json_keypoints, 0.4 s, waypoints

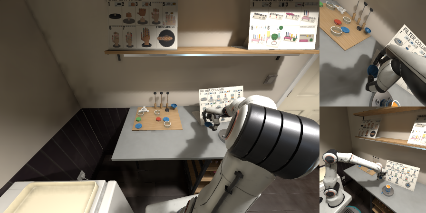R 527 -303 992, 4 0 -100, 100 6 4, 28, tips 23 32 157, 23 101 157, 9 63 89, -14 61 80, -31 59 73. Base. Camera 28 141 1553, 81 -14 -57, -17 -99 0
{"arm": {"points": [522.3, -303.4, 1112.1, 502.5, -304.8, 991.3, 550.9, -301.7, 993.1], "thumb": [22.6, 32.3, 157.0], "index": [23.1, 100.6, 157.4], "middle": [8.9, 63.4, 89.3], "ring": [-14.0, 60.7, 80.2], "little": [-31.1, 59.1, 72.9]}, "base": [0.0, 0.0, 0.000]}

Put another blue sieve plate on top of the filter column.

{"arm": {"points": [478.8, -394.3, 1122.1, 465.3, -395.7, 1001.8, 498.5, -393.6, 1002.6], "thumb": [23.2, 43.1, 154.0], "index": [24.3, 90.5, 154.2], "middle": [8.9, 63.7, 89.9], "ring": [-14.1, 60.7, 80.3], "little": [-30.5, 58.9, 73.6]}}
